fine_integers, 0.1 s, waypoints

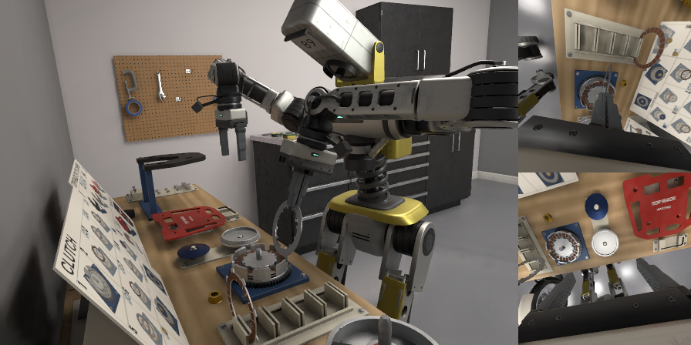R 342 -200 274, 0 0 -100, -25 -97 -1, 110. L 391 68 200, 30 -16 -94, 89 -31 34, 1. Base. Camera 881 531 416, -64 -74 -22, -75 66 -7
34222,-20024,27421,-31110,3997,-33,11000,39077,6758,20049,23062,16250,2294,149,0,0,0

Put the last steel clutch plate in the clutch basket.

34234,-19911,27525,-31111,3997,-39,11000,38446,5594,20028,22554,15449,2780,4,21,11,3
